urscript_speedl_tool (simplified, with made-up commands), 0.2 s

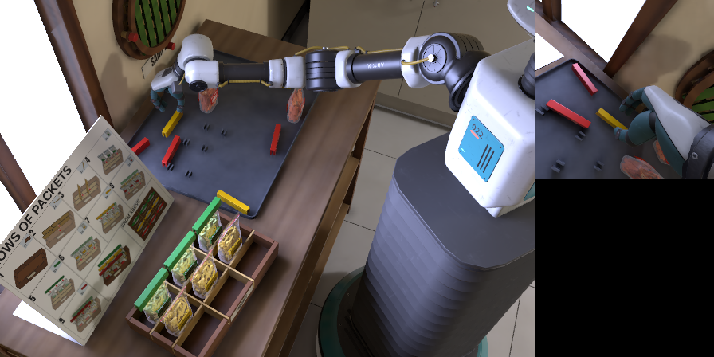R -258 1154 1058, 7 100 -3, -96 7 28, 32, tips 15 23 124, 24 70 125, 6 70 125, -10 40 66, -22 39 60. Base. Camera 2044, 0 82 58, 100 0 0

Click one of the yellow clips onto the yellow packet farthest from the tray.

speedl(in_tool([-0.013, 0.025, 0.094, 0.02, -0.01, -0.05]), a=5)
rq_move(169)
set_thumb([0.000, 0.000, 0.000])
set_index([0.000, 0.000, 0.000])
set_middle([0.000, 0.000, 0.000])
set_ring([0.000, 0.000, 0.000])
set_little([0.000, 0.000, 0.000])
set_base([0.000, 0.000, 0.00])
